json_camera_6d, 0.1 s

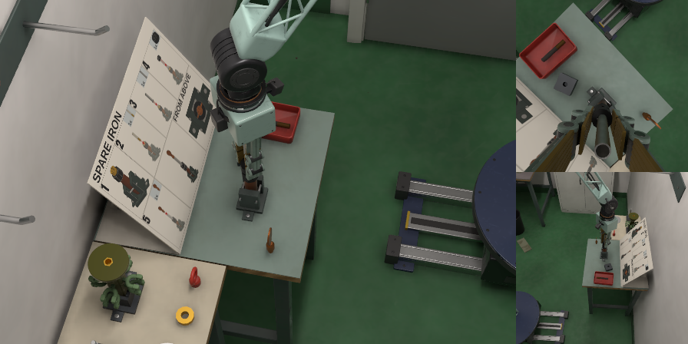R -19 -22 1772, 4 51 86, 44 76 -48, 34. Camera 1675, -4 -51 -86
{"arm": {"position": [-0.019, -0.022, 1.772], "rotation": [0.898, -0.397, 0.189, 0.437, 0.763, -0.476], "gripper": 0.034}}

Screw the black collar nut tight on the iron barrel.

{"arm": {"position": [-0.019, -0.022, 1.772], "rotation": [0.897, -0.398, 0.190, 0.439, 0.762, -0.475], "gripper": 0.049}}
